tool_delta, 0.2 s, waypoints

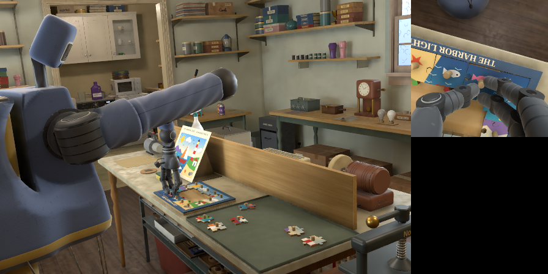R -201 613 1872, -1 100 1, -64 -2 77, 0, tips 0 -11 175, 15 16 178, -15 7 176. Base. Camera 656, -2 20 98, 100 8 0

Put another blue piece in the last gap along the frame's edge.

R500500507500500500499t500499500i500501500m500501500 B500500500
